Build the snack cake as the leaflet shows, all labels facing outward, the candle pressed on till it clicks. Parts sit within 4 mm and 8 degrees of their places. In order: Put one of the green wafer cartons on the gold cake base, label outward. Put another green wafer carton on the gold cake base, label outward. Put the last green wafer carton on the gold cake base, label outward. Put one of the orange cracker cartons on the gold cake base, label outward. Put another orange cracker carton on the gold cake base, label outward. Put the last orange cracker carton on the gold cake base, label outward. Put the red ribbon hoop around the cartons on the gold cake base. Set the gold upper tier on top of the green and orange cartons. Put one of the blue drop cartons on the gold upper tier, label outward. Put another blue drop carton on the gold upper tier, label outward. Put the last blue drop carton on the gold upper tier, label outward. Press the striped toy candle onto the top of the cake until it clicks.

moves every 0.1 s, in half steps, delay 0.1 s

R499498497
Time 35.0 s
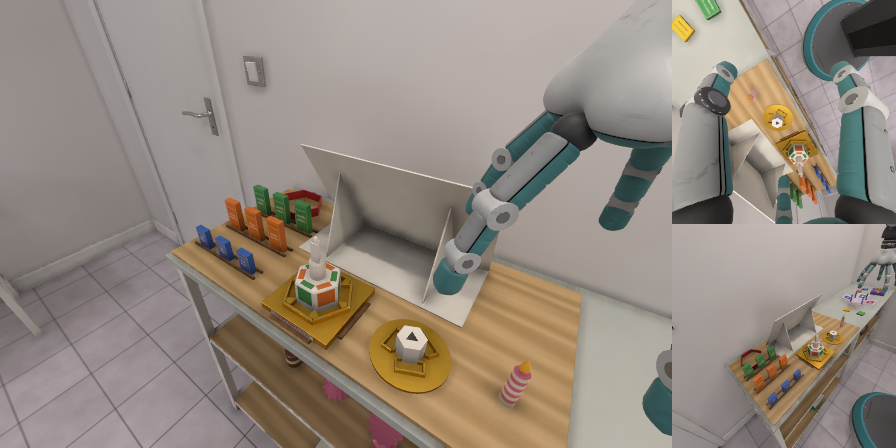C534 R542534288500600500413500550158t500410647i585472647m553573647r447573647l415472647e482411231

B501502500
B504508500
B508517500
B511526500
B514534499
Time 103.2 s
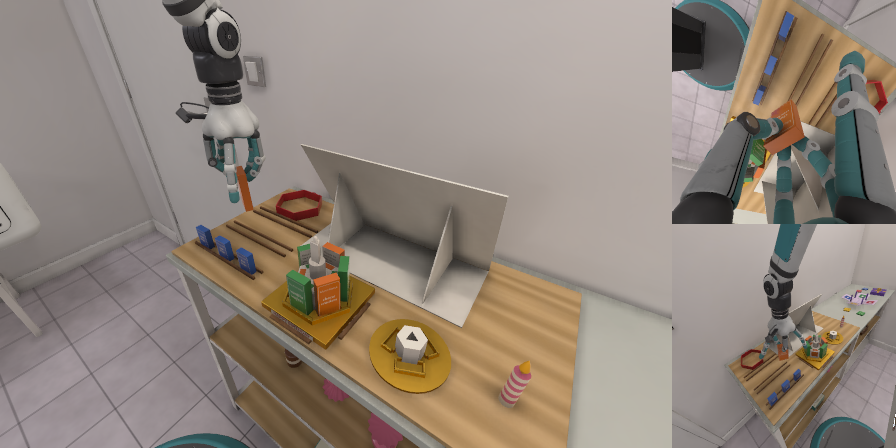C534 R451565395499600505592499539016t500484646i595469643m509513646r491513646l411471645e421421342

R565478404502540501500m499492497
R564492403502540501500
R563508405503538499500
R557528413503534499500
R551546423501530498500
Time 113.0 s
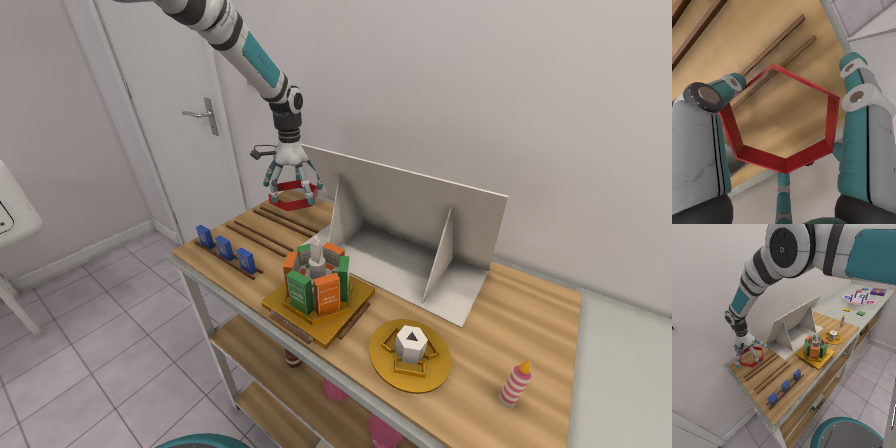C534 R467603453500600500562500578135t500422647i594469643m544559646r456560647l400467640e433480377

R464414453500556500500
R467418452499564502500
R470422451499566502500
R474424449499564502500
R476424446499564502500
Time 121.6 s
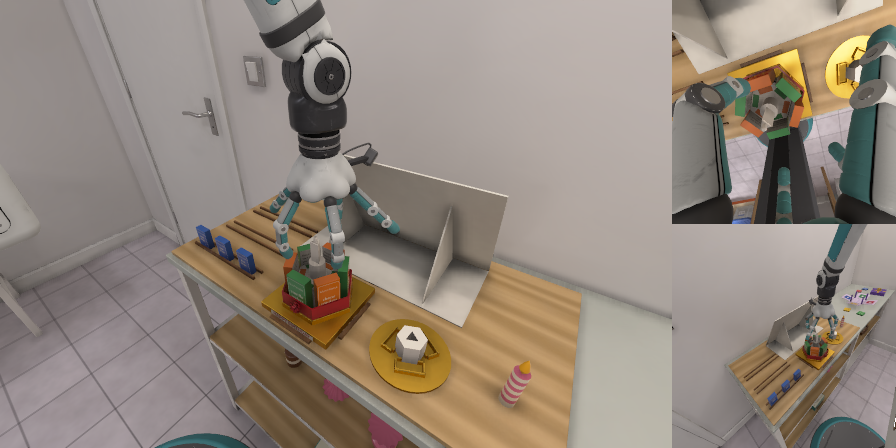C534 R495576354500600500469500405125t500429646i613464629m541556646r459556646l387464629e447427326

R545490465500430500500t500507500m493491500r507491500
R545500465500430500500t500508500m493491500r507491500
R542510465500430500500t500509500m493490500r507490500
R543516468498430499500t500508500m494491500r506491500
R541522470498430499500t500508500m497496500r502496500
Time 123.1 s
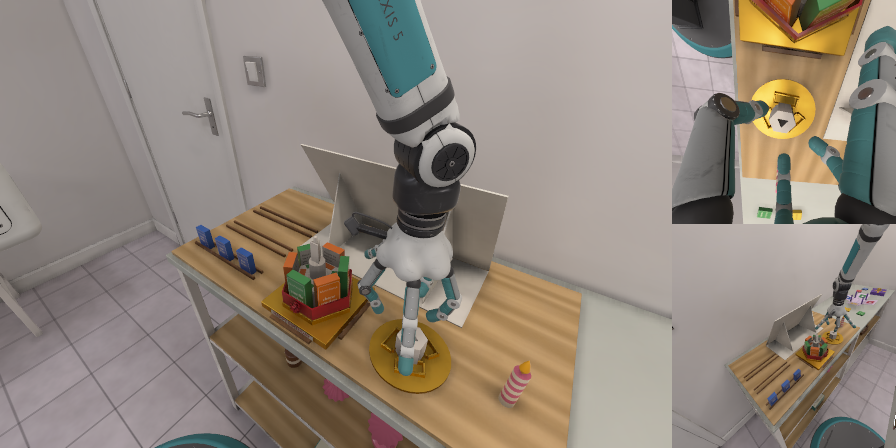C534 R527593332499600500599501512067t500457646i612464630m524533646r476533646l390464632e470449316

R513526487500488500500t500499500
R504510493i500500501
hold
Ri500500501
hold
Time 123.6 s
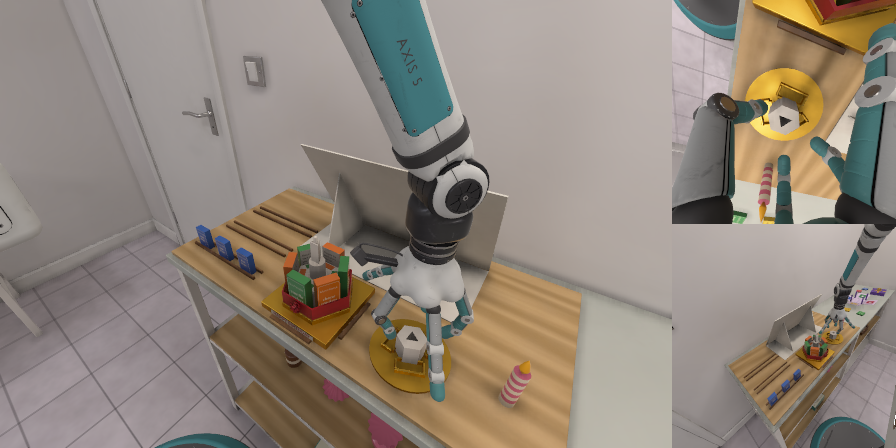C534 R532601329499600500595500532072t500456646i613463629m526535647r474536646l391465633e474455315

R498498499
hold
R498504499t500503500m498497500r502498500
R497512501t500505500m497496500r502496500
R497526501r502496500
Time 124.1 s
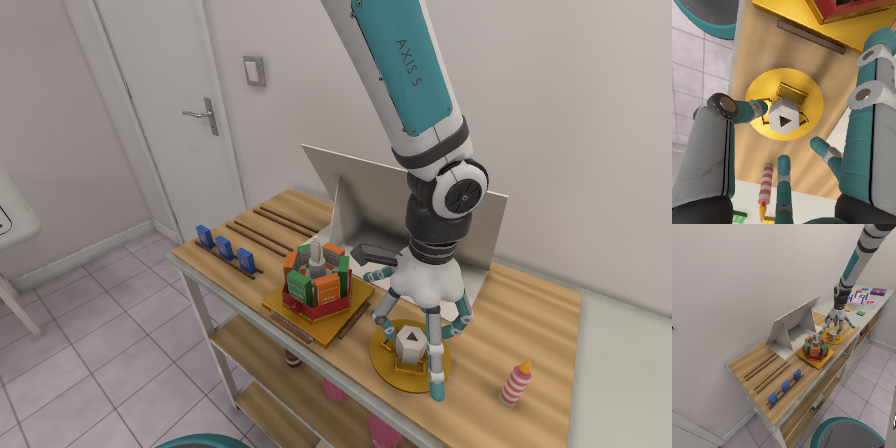C534 R532601329500600500595500532072t500456646i611464631m526535647r474536646l391465633e474455315

R497542501t500505500m497496500r502496500
R498542499t500505500m497496500r503497500
R498530499t500505500m497496500r503497500
R498518499t500505500m497496500r503497500
Rt500504500m497496500r502497500
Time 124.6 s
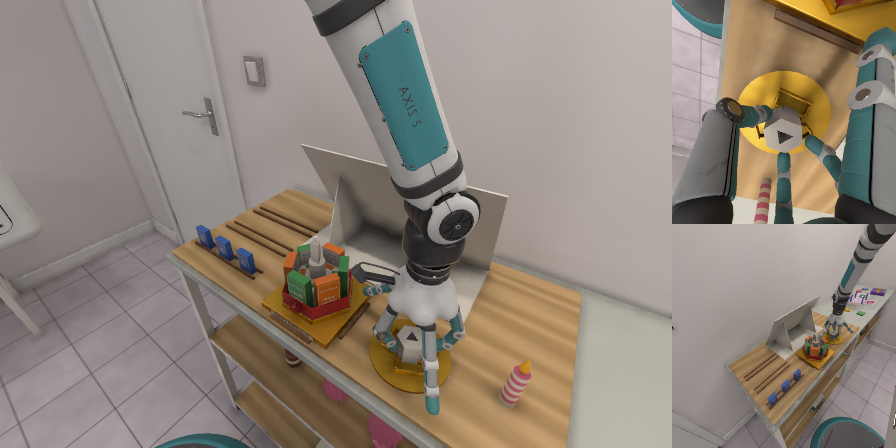C534 R532611329499600500595501532056t500465646i611464631m521528647r478530646l391465633e478463316

Rt500504500m497496500r502497500
Rt500504500m497496500r502497500
Rt500502500m500499500r502497500
Rt500499500r502497501
Rr502496501
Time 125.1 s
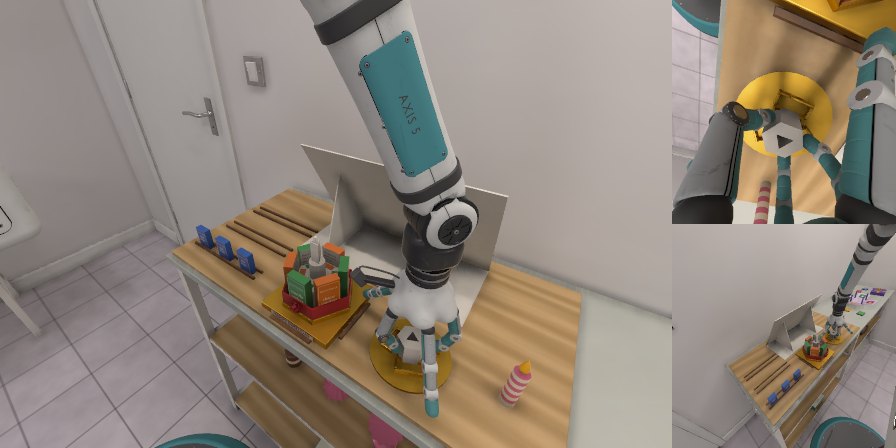C534 R532612329500600500595500532046t500470647i611464631m518525647r481526646l391465633e478464316

Rt500505498m497496498r501499499
Rt500511496i499500501m494493497r503496497l499499499
Rt500515494i496501504m492490495r506493495l502500502
R498492499i493502506r507491495l505501504
R498482499i493502506m493489495l506502505
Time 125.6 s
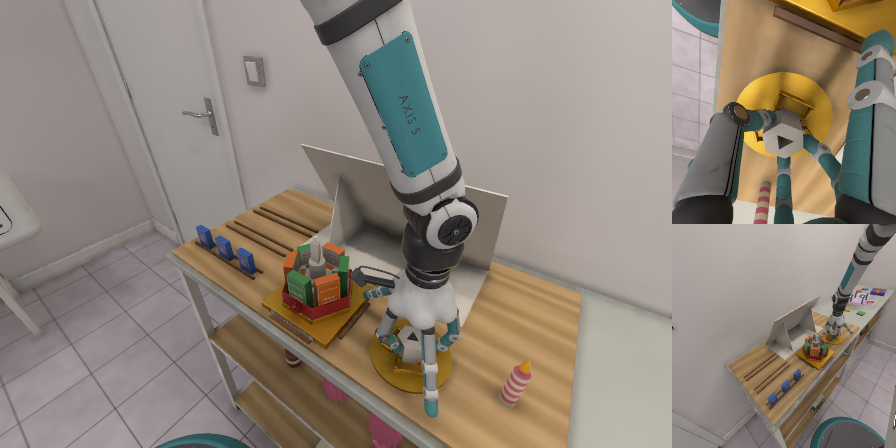C534 R532612329500600500595500532043t500472646i609465633m517524646r482524646l392465634e478464316

R496464499i493502505l506502504
R494442501l504502503
R488422507500504500500i497501502l503501502
R480404513500508500500i495502503l505502503
R470396521500514500500
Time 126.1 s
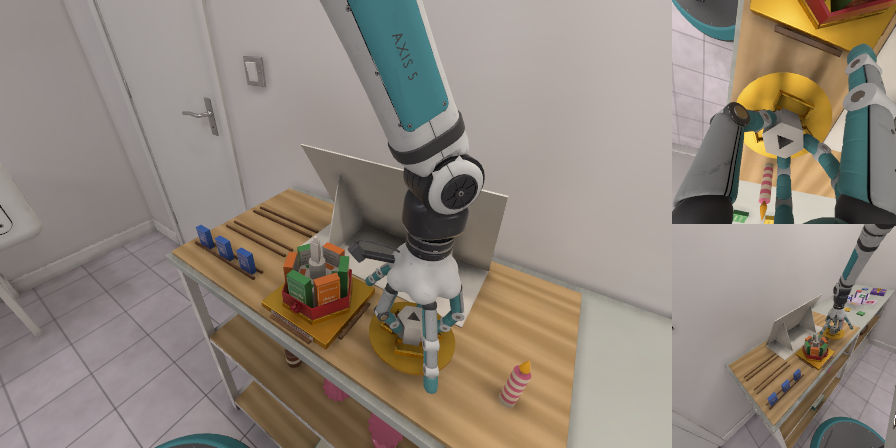C534 R530597330500600500595500530043t500472646i600467639m518523646r482524646l400467640e474454316

R461396527500518500500i495502503l504501503
R455400532500520500500i495502503l504501502
R447404537499520502500l502501501
R441410543499520502500l499500499
R435418548502522501500i498500501l501500500
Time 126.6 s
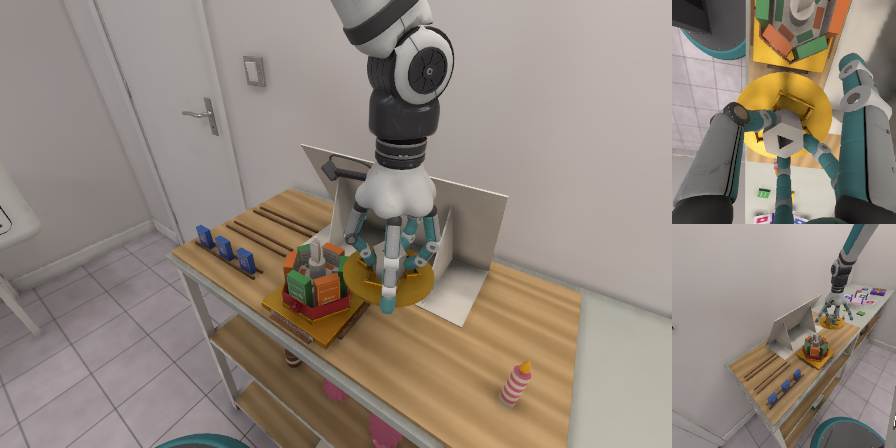C534 R518570339500600500599500513043t500472646i593470644m518523646r482524646l406470643e457432317

R427430553502522501500
R420444555499520502500l503501502
R419472557499518502500l504501502
R422508557502516501500
R440536544502512501500r507492496l501500500
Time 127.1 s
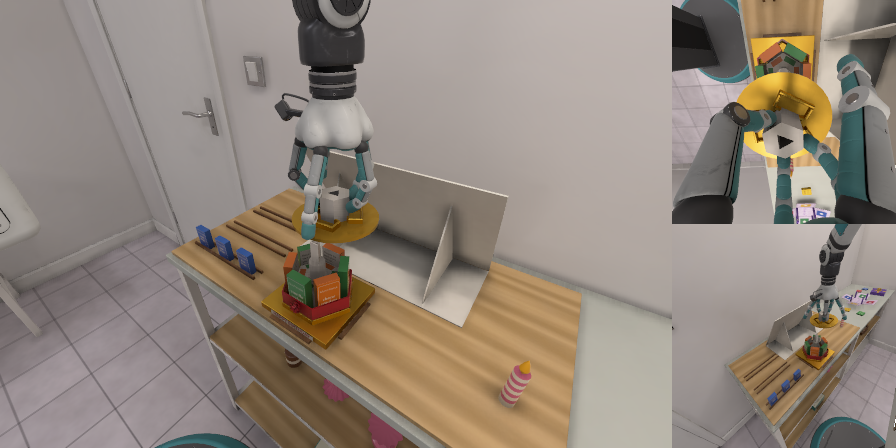C534 R498557354500600500600500494043t500472646i592470644m518523646r482524646l409470645e438419320

R465550525l501501500
R485548509502502501500
R494534501
R497518498
R498506496500500500500
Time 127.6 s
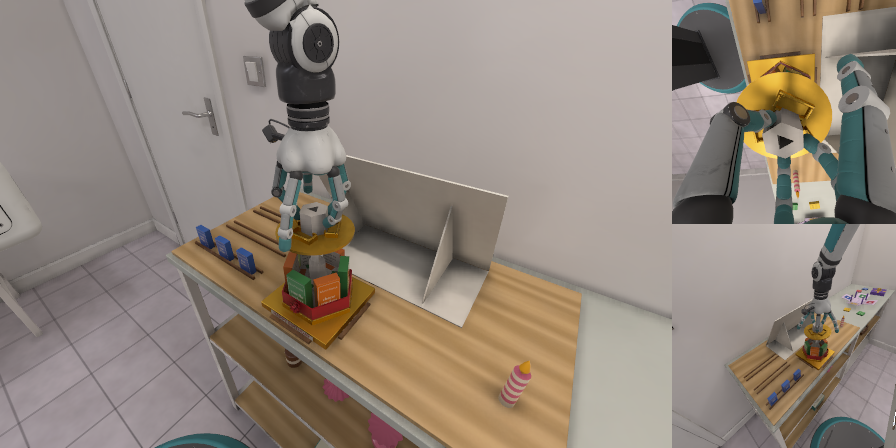C534 R491568359500600500599500489043t500472646i592470644m518523646r482524646l411471645e440422326

R499498497
hold
hold
R500500500503498499500
R500502500504498501500
R498506499
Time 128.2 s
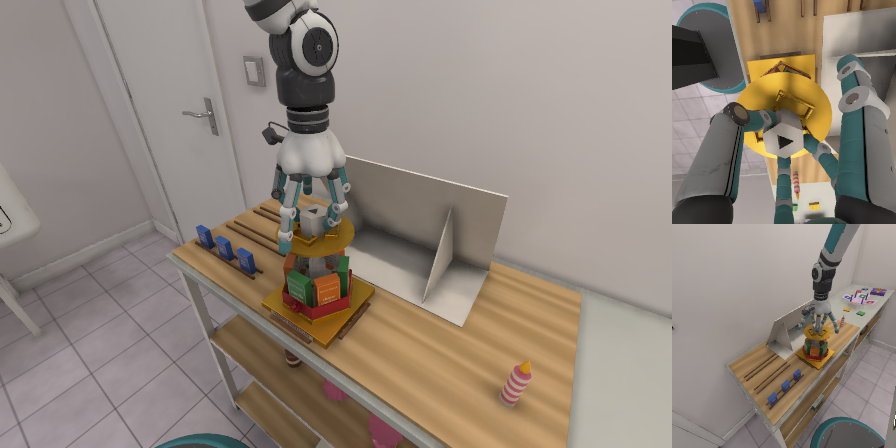C534 R491569360500600501599500490043t500472646i592470644m518523646r482524646l411471645e441423327

R498508499502500501500
R498510499
R498512499
R498512499
R499512497
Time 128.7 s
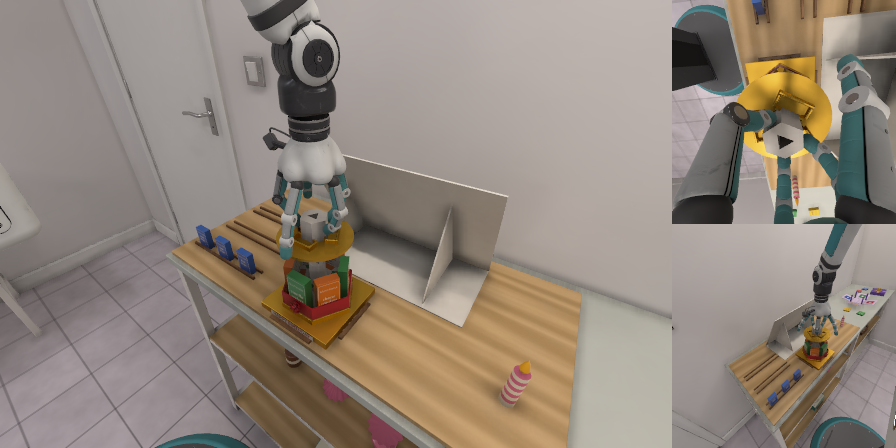C534 R490571360499600502600501490043t500472646i592470644m518523646r482524646l411471645e443424327

R499512497
R498514499
R498518499
R499522497
R499526497
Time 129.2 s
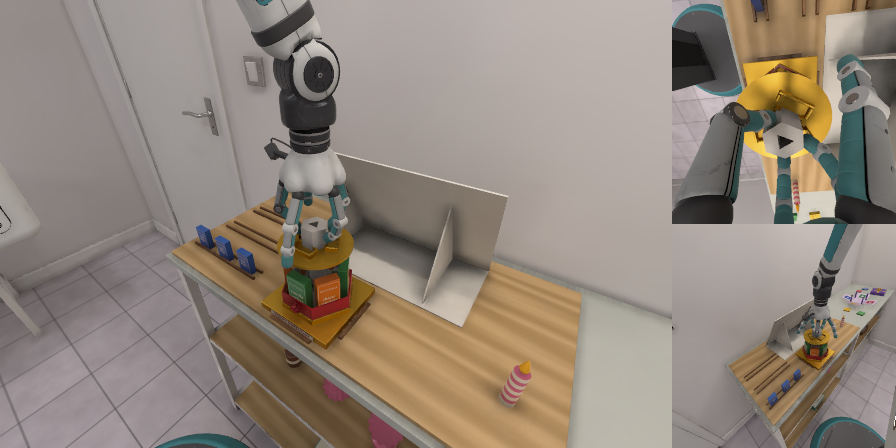C534 R490576360499600502600501490043t500472646i592470644m518523646r482524646l411471645e445427329

R498528499
R498524499
R498522499501500498500
R499516497
R499510497
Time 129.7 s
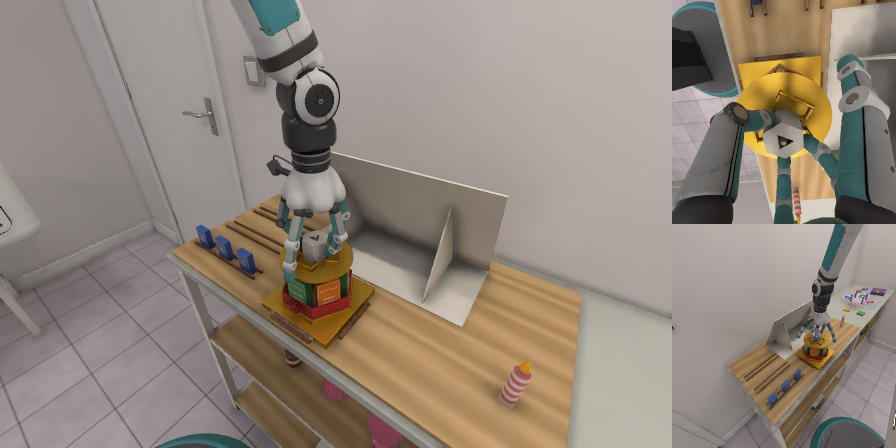C534 R491583360500600502600501490043t500472646i592470644m518523646r482524646l411471645e449432332

hold
R498498499
hold
hold
R498494499t500509497m495492497r506494497
R498488499t500503499m498497499r502498499
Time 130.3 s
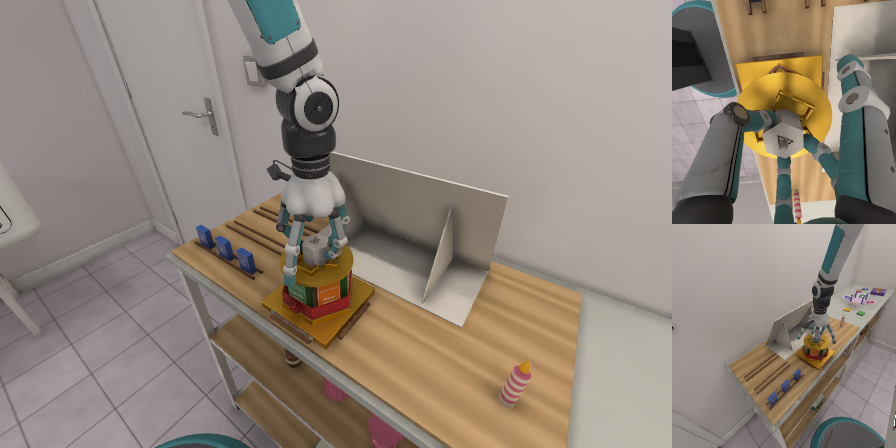C534 R490585360500600502600501490043t500472646i592470644m518523646r482524646l411471645e450432332

Rt500499500m500501500r499500500
R499496497r499500500
Rm500501500r500501500
Rt500499500r500501500
Rt500497500m502502500r498503500
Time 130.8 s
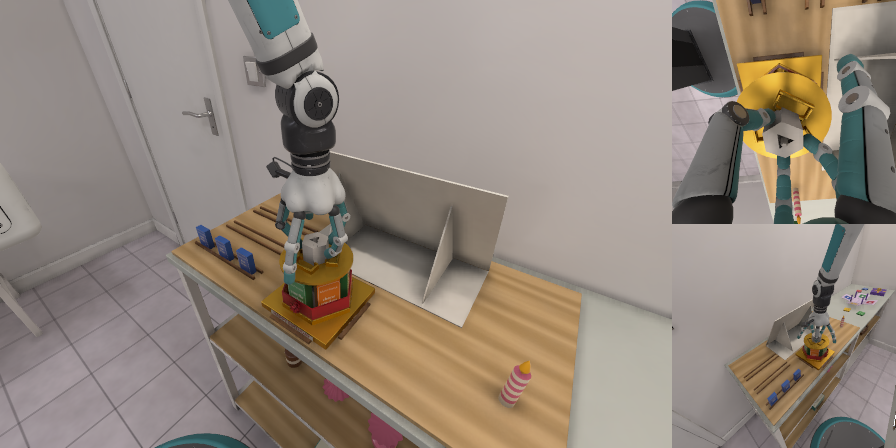C534 R490584360500600502600501490046t500470647i592470644m519525647r481525646l411471645e450432332

Rt500494500i507498496m504505500r496505500l492497496
Ri512496492m503504500r497504500l485495491
R498496499i516495489r499502500l484495490
R498488499l486495490
R498474499t500499500i509497493l491497493
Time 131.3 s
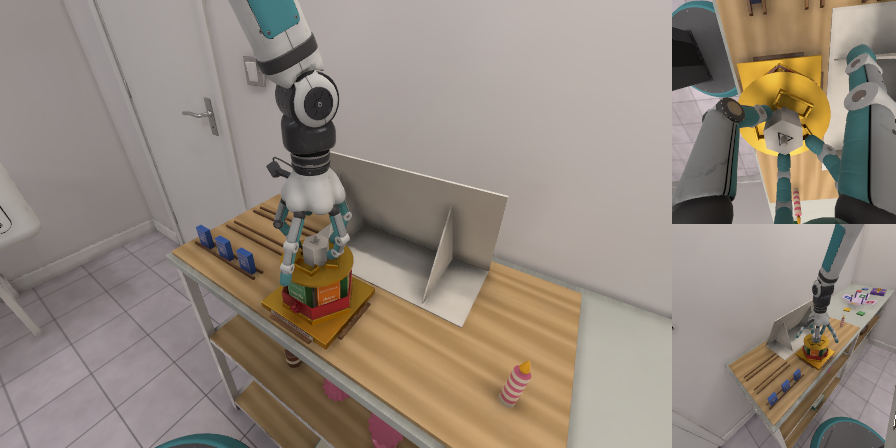C534 R490583360500600502600501490057t500464647i603466637m522529647r478530646l398467638e449431332

R491454503500496500500l494498495
R476438511500490500500i503499497
R449440524500472500500i503499497l498499498
R425458537500454500500i503499497
R411492544497444501500
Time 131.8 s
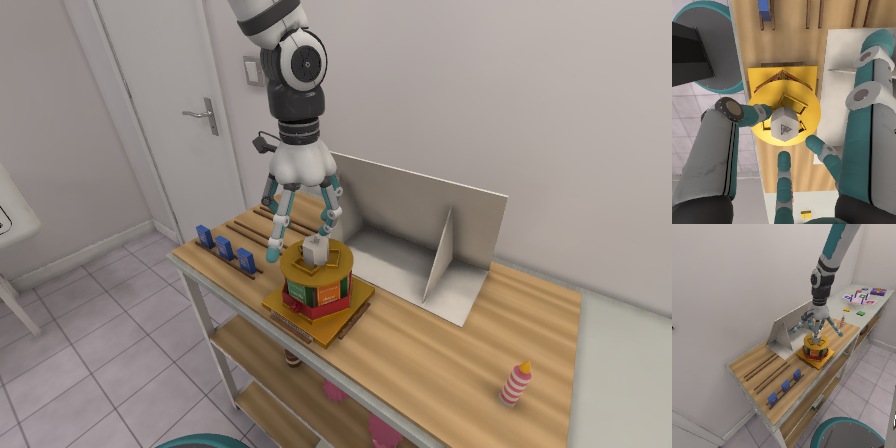C534 R487573362500600503600500496058t500463647i610464632m522529647r478530646l388464630e440423329

R410524546497442501500i503499497
R414548544500442500500
R423562540500440500500
R429572535500440500500
R437576530500444500500
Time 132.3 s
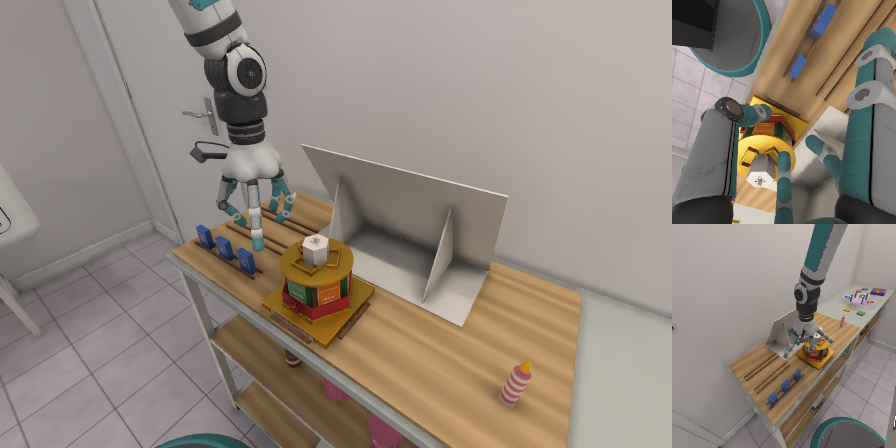C534 R461579375500600500584500554058t500463647i611464631m522529647r478530646l388463629e432425340

R446568524500456500500
R456558519502468501500
R470540514502482501500
R483524508
R492510502
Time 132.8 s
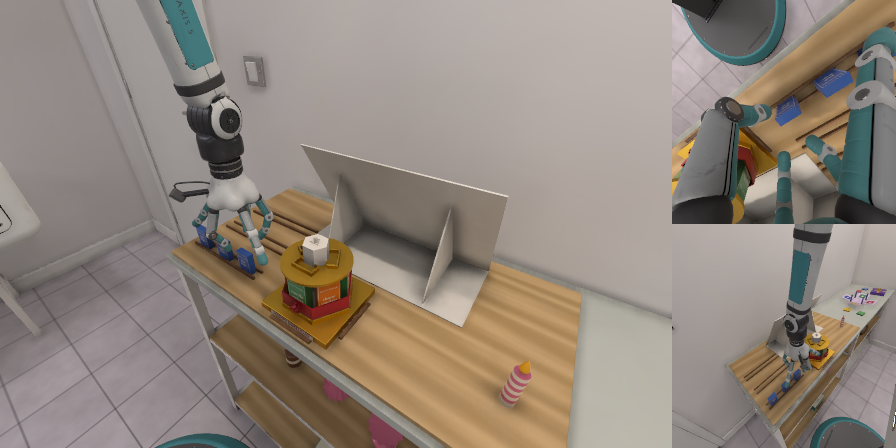C534 R448596382500600499559501581058t500463647i611464631m522529647r478530646l388463629e432437356

hold
hold
hold
hold
R502498497
hold
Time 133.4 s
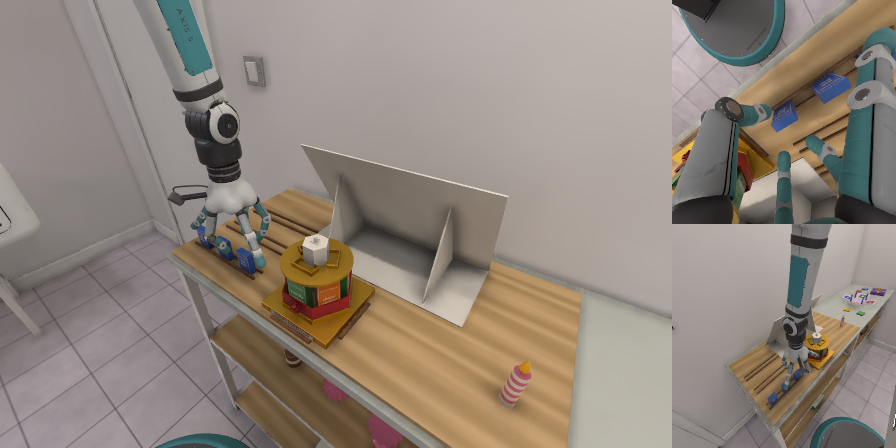C534 R446598383500600500559501581058t500463647i611464631m522529647r478530646l388463629e431438357

R502498497
hold
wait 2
R501506498t500504500i502500498m497497500r502497500
R501516498t500505500m496495500r502496500
R503530499t500505500r502496500
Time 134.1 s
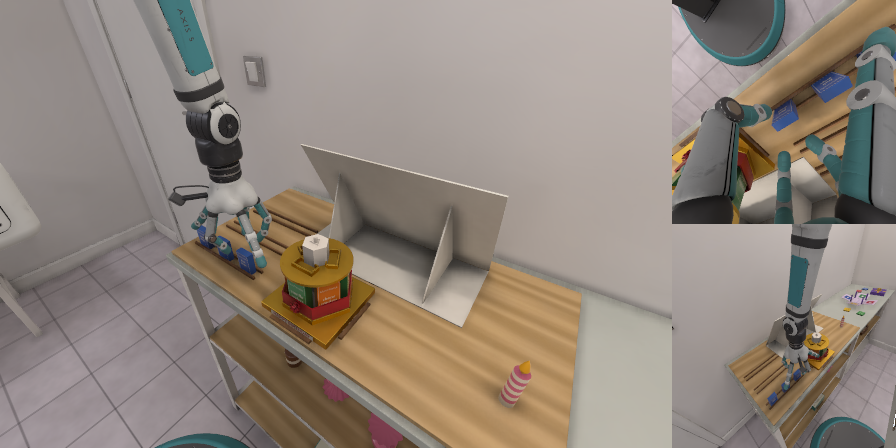C534 R447598382499600500559501581057t500464647i611464631m522529647r479530646l388463629e432438357

R502538501t500505500m496495499r503496500
R499532497t500505500m496495499r503496500
R499520497t500505500
R499510497t500505500m497496500r503496500
Rt500505500r503496500
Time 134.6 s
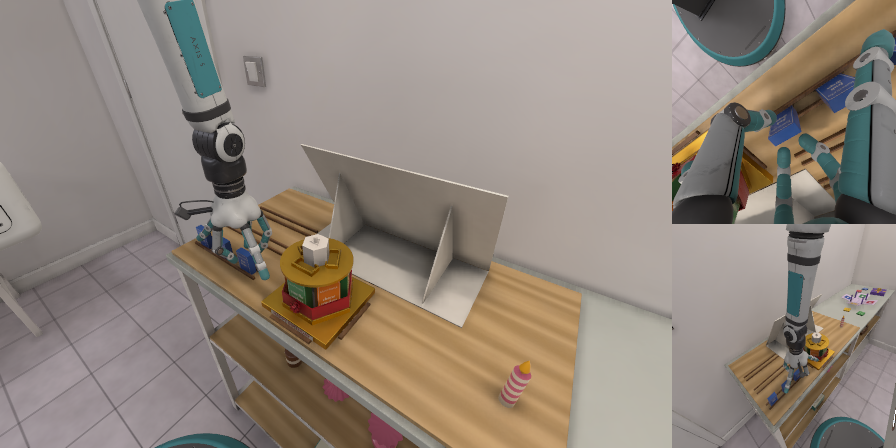C534 R447607383499600500559501581040t500472647i610465632m516522646r483524646l388463629e435445361

Rt500505500m497497500r503496500
Rt500505500m497496500r503496500
Rt500505500m497496500r503496500
Rt500505500m497496500r503496500
R501498498t500505500m497496500r503496500
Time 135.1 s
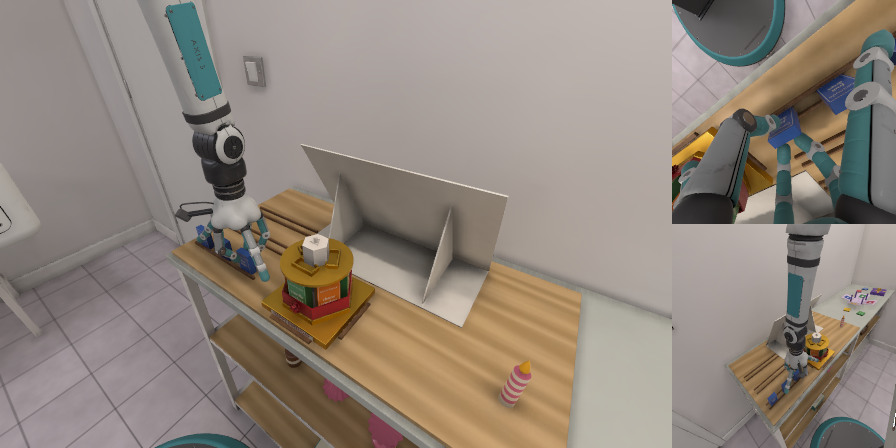C534 R447607383500600500559500581026t500480647i610465632m512517647r487518647l388463629e435446362

Rt500505500m497496500r503496500
Rt500505500m497496500r503496500
Rt500500499m500499500r503495500
Rt500504498i502499498m498497498r502497498
Rt500508495i500499500m497494496r503496496l504501504
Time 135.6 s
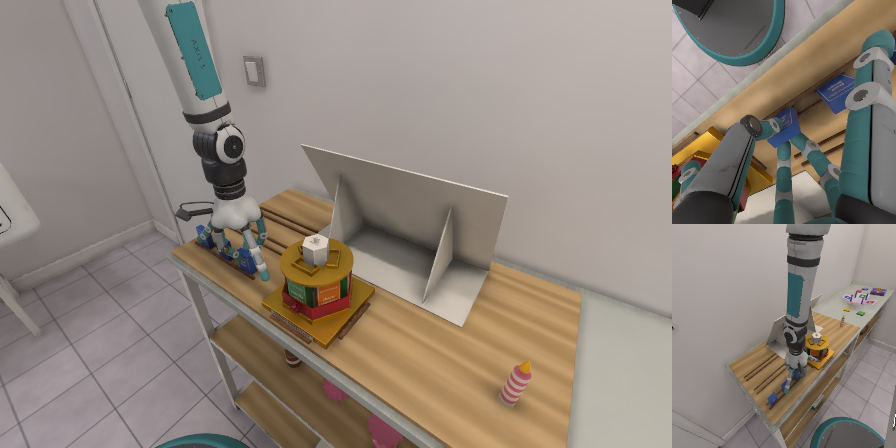C534 R447607383500600500559500581017t500484648i610465632m509513648r490514648l388463629e435446362

Rt500511494i496501503m496493495r503495495l506502505
R499496497i494502505l506502505
R499488497t500509495i494502505r502494497l506502505
R502478497i494502505l506502505
R503458495i494502504l506502505
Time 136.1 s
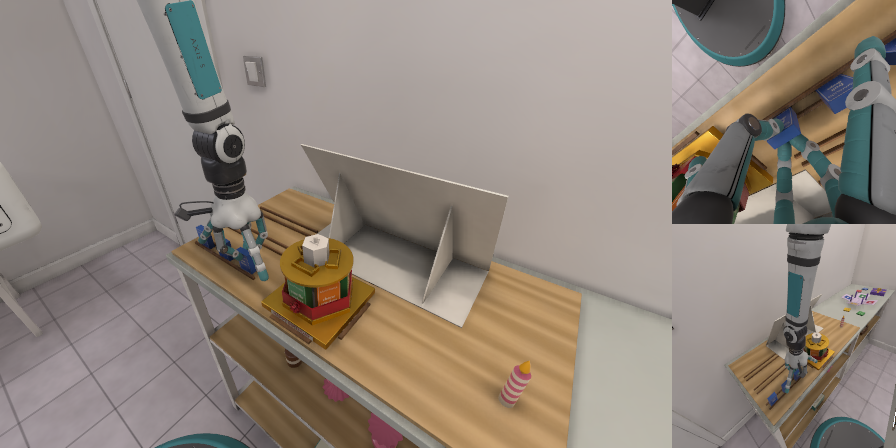C534 R447606383499600500559501581014t500486646i605466636m508513646r491513646l394465635e434445361

R506438494i497501502m498493497l506502504
R513418487502500501500i498501501l503501502
R523404479i496501502l502501501
R534400470502500504500m498492496l503501502
R540402464502502504500i495502503
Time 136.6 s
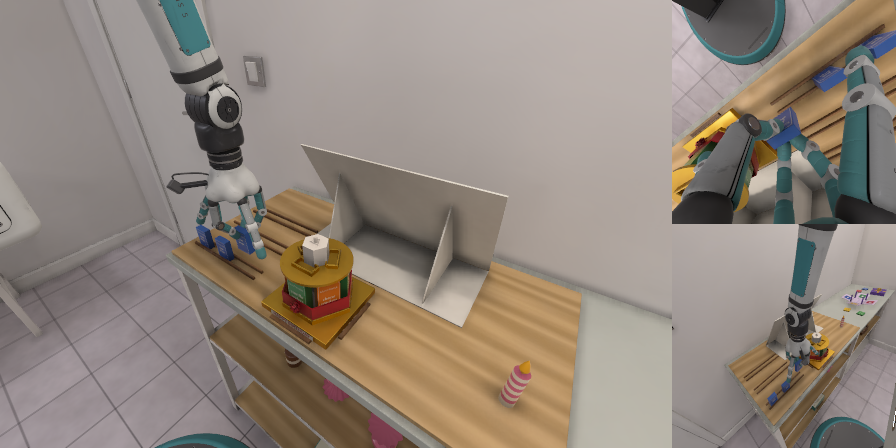C534 R450588381499600501559500581015t500486646i598468641m508513646r491513646l401468640e430430349

R547408457502502504500i495502503l503501502
R554414454502502504500
R560422449502502504500
R565430445502500504500
R572446437502500504500
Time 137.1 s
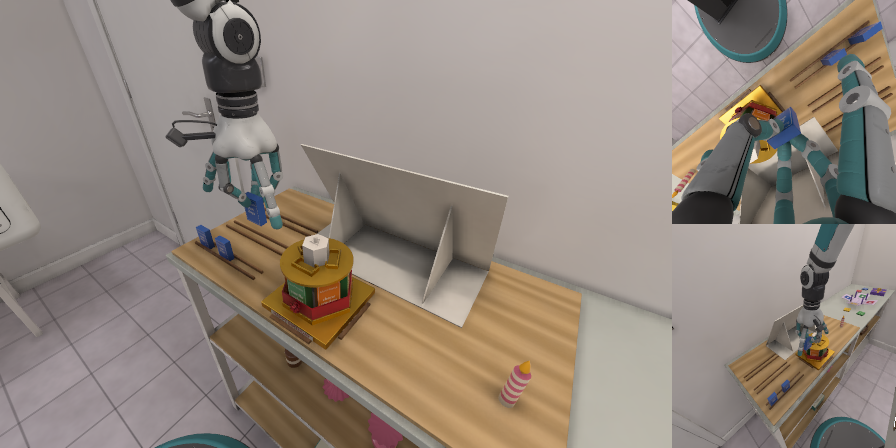C534 R463563369495600504560500580015t500486646i592470644m509513646r491513646l405469643e426416327

R576466432502502504500
R572500437502502504500i499500500r501494498
R564530446
R542548465500500500500
R521556483i498501501
